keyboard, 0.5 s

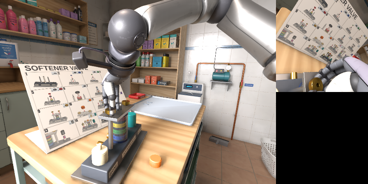R -71 116 344, 0 100 0, -41 0 91, 19, tips 12 21 105, 18 53 105, 3 52 105, -11 47 102. Base. Camera 271, 0 19 98, 100 -3 0

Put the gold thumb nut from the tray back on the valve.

> d1 e22 j1 z4 thumb -2 -16 3 index 1 13 3 middle -1 6 1 ring 0 3 0
